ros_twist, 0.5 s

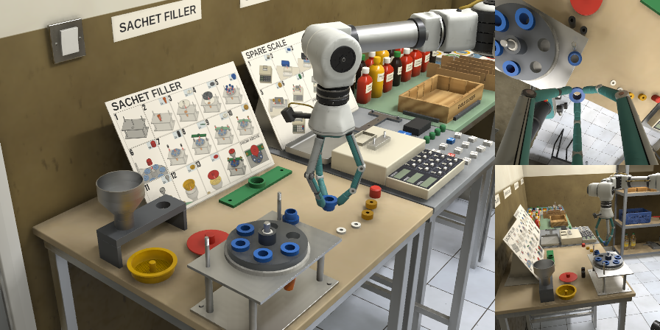R 414 -392 163, -1 0 -100, -54 -84 0, 26, tips 0 -19 199, 15 10 199, -19 10 199. Base. Camera 371 715 776, 16 -88 -44, -98 -18 -1

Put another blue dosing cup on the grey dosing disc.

twist: {linear: {x: 0.092, y: 0.145, z: 0.012}, angular: {x: 0.00, y: 0.00, z: 0.08}}
gripper: {position: 0.011}
thumb: {thumb_x: 0.000, thumb_y: 0.000, thumb_z: 0.000}
index: {index_x: 0.000, index_y: 0.000, index_z: 0.000}
middle: {middle_x: 0.000, middle_y: 0.000, middle_z: 0.000}
cmd_vel: {linear: {x: 0.000, y: 0.000}, angular: {z: 0.000}}
